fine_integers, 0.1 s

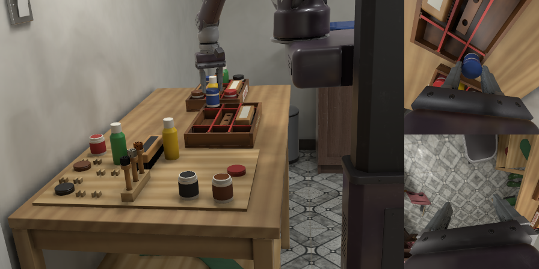R 312 -159 354, 0 0 -100, 0 100 0, 94. L 526 435 109, -1 0 -100, -26 97 0, 45. Base. Camera -994 297 480, 94 11 -33, 9 -99 -8
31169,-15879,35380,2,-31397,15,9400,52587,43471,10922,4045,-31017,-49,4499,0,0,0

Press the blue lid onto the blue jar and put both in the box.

31200,-15861,35367,2,-31404,4,9400,52690,43407,8587,4043,-31018,-52,3498,-4,1,1
